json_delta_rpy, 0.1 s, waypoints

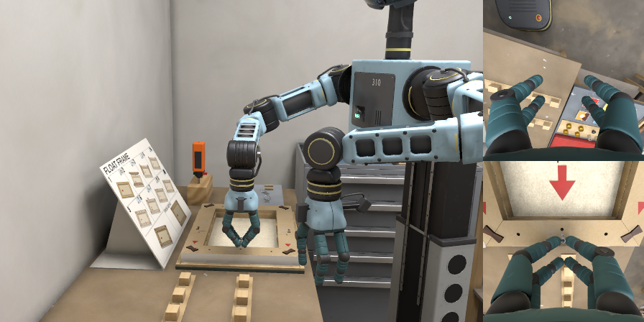R 455 3 59, 0 0 -100, -96 29 0, 6, tips 19 -12 130, 19 10 131, -19 9 130, -19 -7 130. L 391 337 136, 0 0 -100, 0 100 0, 59, tips 18 38 131, 19 -38 131, -19 -38 131, -19 38 131. Base. Camera 716 1031 503, -24 -95 -22, -97 24 1

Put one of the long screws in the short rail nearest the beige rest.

{"right": {"position": {"x": 0.0, "y": -0.1, "z": 0.0}, "rotation": {"roll": -0.1, "pitch": -0.1, "yaw": -0.3}, "grip": 0.00, "thumb": {"thumb_x": 0.0, "thumb_y": 1.5, "thumb_z": -0.6}, "index": {"index_x": 0.0, "index_y": -2.9, "index_z": -0.9}, "middle": {"middle_x": 0.0, "middle_y": -0.3, "middle_z": -0.1}, "ring": {"ring_x": 0.0, "ring_y": 0.2, "ring_z": 0.7}}, "left": {"rotation": {"roll": -0.2, "pitch": -0.3, "yaw": -0.7}, "index": {"index_x": 0.0, "index_y": -0.7, "index_z": 0.0}, "middle": {"middle_x": 0.0, "middle_y": -0.3, "middle_z": 0.0}, "ring": {"ring_x": 0.0, "ring_y": 0.3, "ring_z": 0.0}}, "base": {"forward": -0.1, "left": 0.3, "turn_left": 0.0}}
